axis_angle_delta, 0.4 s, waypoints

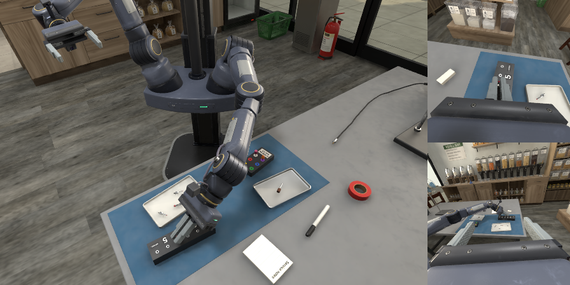R 443 -246 378, 64 74 -22, 75 -66 -3, 110. L 827 94 51, 55 -57 -61, -72 -70 0, 6. Camera 1159 259 701, -73 -12 -68, -12 99 -4

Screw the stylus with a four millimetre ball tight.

right position: 0.0 0.0 0.0; rotation: -0.33 -0.94 0.07 0.1
left position: -0.1 0.1 -0.1; rotation: 0.36 -0.04 -0.93 0.5; gripper: 2.1
